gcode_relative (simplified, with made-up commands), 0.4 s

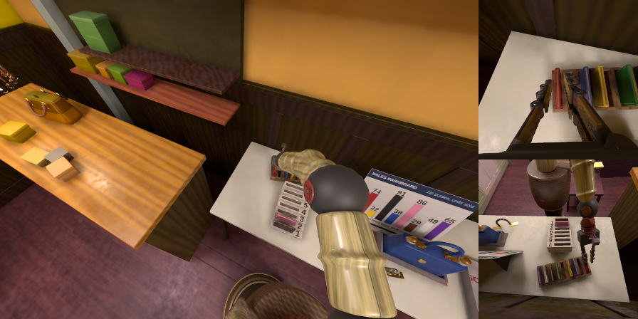R 612 499 131, 47 32 -82, 56 -83 0, 23. Camera 30 249 971, 42 41 -81, 70 -72 0

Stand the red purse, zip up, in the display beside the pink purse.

G91 G1 X-0.3 Y1.8 Z-25.4
